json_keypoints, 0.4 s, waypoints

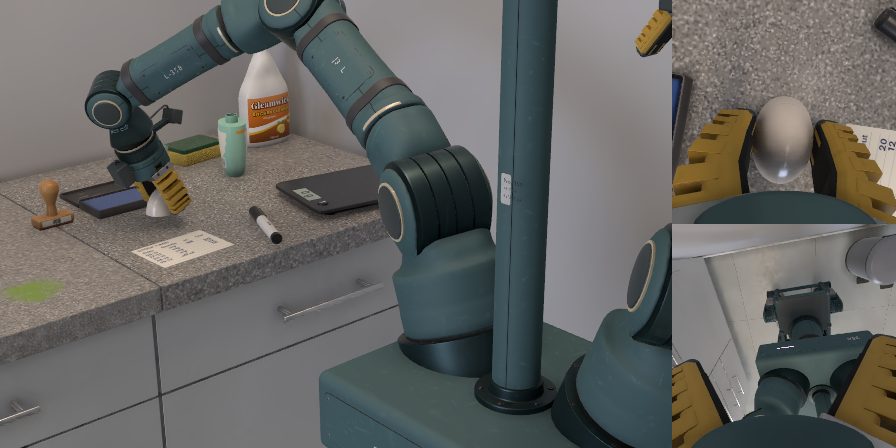R 388 66 312, 0 0 -100, 0 -100 0, 87. L 32 760 41, 42 3 -91, 6 -100 0, 41. Camera -813 -719 623, 59 73 -35, 77 -63 -2
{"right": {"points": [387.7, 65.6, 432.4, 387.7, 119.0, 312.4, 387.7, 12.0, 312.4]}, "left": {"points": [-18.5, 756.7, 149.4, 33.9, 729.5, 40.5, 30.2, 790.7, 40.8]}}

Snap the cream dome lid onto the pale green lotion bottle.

{"right": {"points": [387.8, 65.4, 432.4, 387.8, 118.9, 312.4, 387.8, 12.0, 312.4]}, "left": {"points": [11.7, 759.2, 231.2, 69.0, 750.0, 122.3, 48.8, 804.0, 122.3]}}
